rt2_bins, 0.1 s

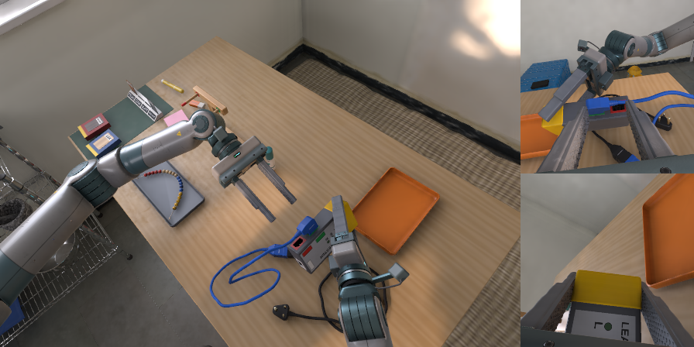R 771 -156 866, 76 54 -35, -8 -46 -88, 82. L 674 -48 947, -19 -92 -35, -98 19 2, 53. Camera 451 -275 1588, 35 42 -84, 60 -79 -14

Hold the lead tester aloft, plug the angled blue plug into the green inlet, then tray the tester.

0 134 126 126 115 131 128 111 125 132 132 136 126 128 150
